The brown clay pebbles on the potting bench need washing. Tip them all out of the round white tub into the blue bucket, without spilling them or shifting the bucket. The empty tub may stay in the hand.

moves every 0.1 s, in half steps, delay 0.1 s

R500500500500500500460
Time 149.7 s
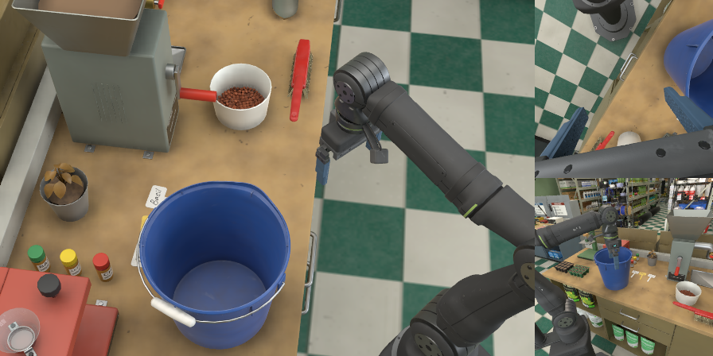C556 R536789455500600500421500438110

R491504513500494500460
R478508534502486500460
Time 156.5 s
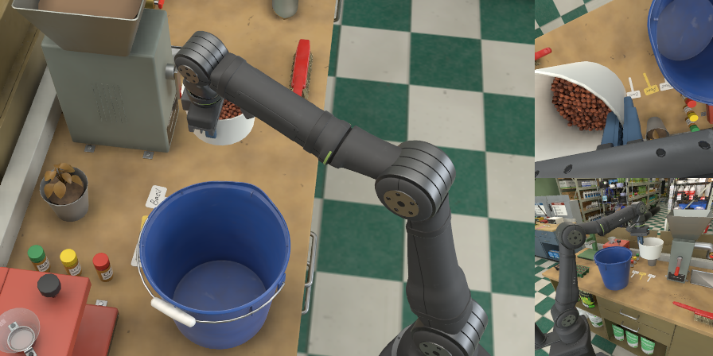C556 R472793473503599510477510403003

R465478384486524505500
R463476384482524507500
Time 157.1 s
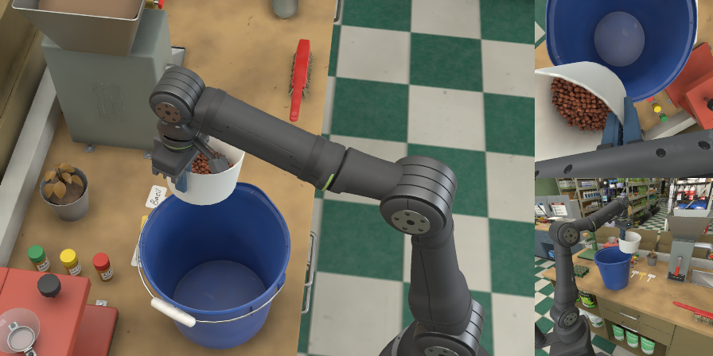C556 R460785434494599490451488414003

R457474385477520516500
R457476387477520516500
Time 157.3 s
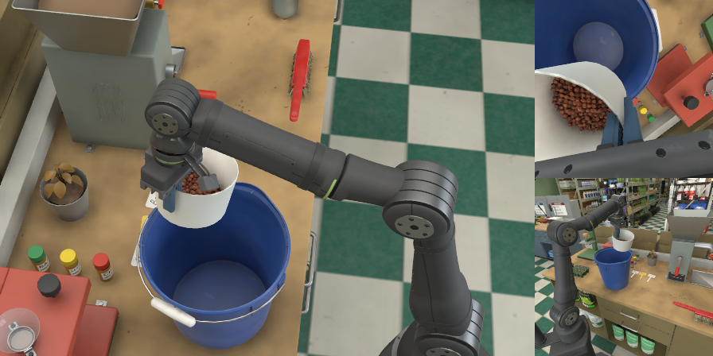C556 R456782422488598482445479419003

R457476387477518516500
R458478389479516516500
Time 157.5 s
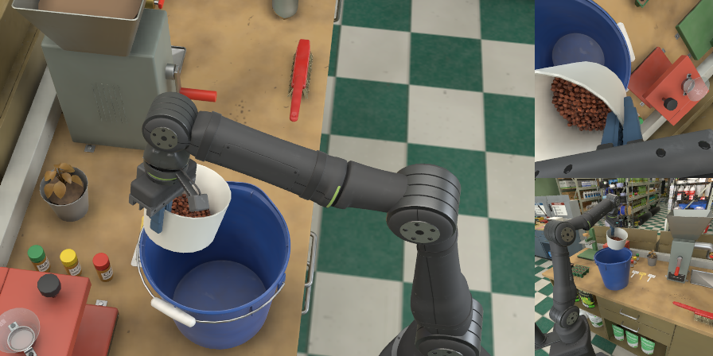C556 R451780410481595476441469425003

R462482399483512515500
R467486410487508513500
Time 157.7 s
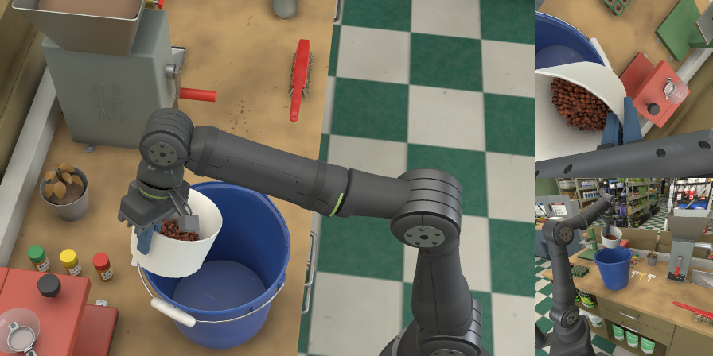C556 R449779402476593472439463429003

R477490432493504509500
R484492453494502504500
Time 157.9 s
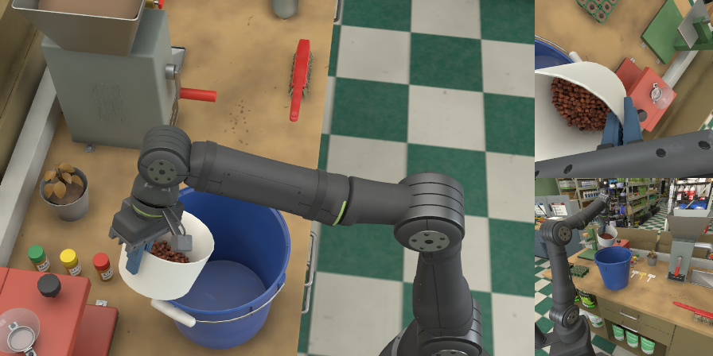C556 R446777393472591469439458432003

R492496477
R495498492
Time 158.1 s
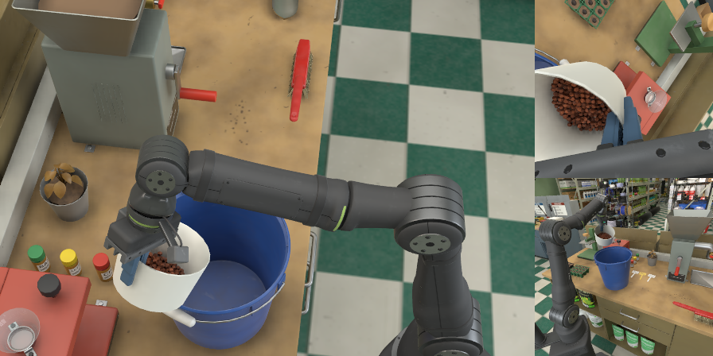C556 R444777388471590467439456434003

hold
hold
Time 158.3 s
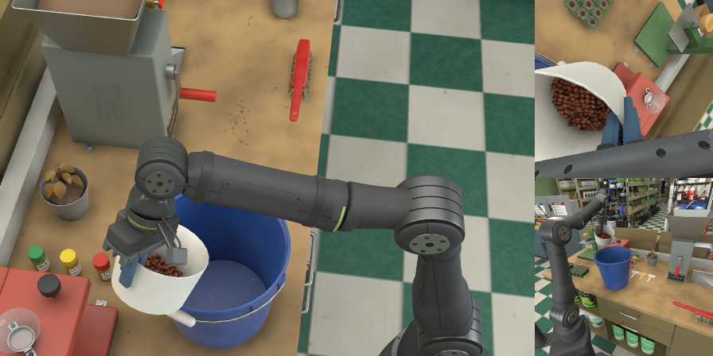C556 R444777388470590467440456434003

hold
R502492504494500506500
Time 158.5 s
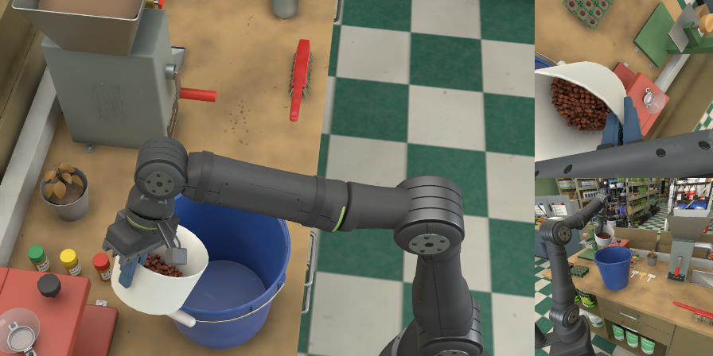C556 R444777388470590467440456434003

R504484506485500513500
R511474511477500520500
